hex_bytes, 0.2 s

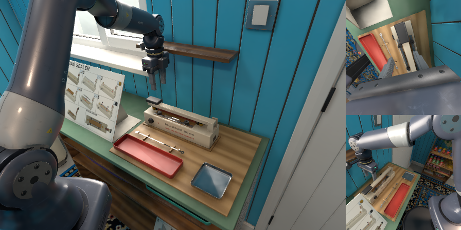R -81 371 731, 0 100 -1, 57 1 82, 54. Base. Camera 600, -3 59 81, 100 6 0

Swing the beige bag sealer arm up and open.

84582C8137F97FB7D1814800800800
